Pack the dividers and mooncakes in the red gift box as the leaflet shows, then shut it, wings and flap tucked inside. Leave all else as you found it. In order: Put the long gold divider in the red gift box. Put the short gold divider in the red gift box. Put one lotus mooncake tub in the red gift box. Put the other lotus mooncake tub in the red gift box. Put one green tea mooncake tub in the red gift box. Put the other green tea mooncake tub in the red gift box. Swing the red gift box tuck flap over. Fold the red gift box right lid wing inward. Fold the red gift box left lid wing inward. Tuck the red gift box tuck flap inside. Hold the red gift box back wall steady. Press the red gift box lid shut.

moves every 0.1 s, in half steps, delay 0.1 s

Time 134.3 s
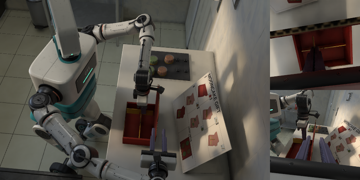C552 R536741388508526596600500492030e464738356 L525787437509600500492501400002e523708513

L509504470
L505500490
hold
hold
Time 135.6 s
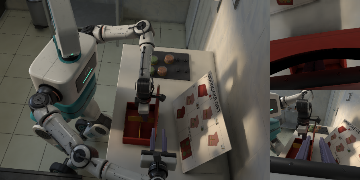C552 R536741388508526596600500492030e464738356 L527791431509600499492500400002e522711505

L498512501
L498510501
L500510500
L500512500
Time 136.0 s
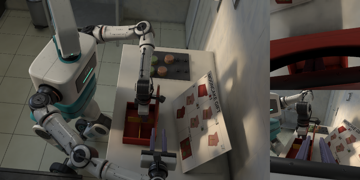C552 R536741388508526596600500492030e464738356 L527794431509600499492500400002e522712505

L500512500
L500510500
L500510500
L500512500
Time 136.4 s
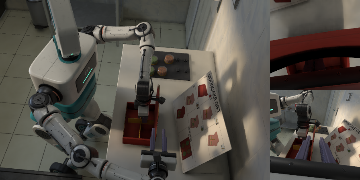C552 R536741388508526596600500492030e464738356 L527796431509600499492500400002e523713505

L500512500
L500512500
L500512500
L500510500
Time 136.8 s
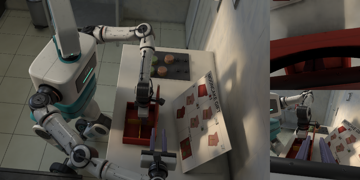C552 R536741388508526596600500492030e464738356 L527799431509600499492500400002e523715505

L500510500
L500510500
L500512500
L500512500
